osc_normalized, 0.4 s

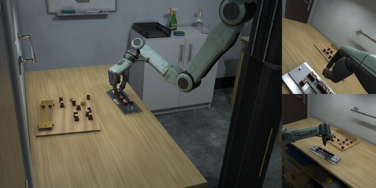R 498 -318 91, 12 15 -98, 89 43 17, 2, tips 20 41 149, 21 71 150, 8 53 78, -13 50 69. Base. Camera 795 1110 774, -26 -86 -43, -96 26 4

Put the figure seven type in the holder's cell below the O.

[-0.351, 0.022, -0.145, 0.082, -0.003, -0.478, 1.00, 0.000, 0.000, 0.000, 0.000, 0.000, 0.000, 0.000, 0.000, 0.000, 0.000, 0.000, 0.000, 0.000, 0.000, 0.000]
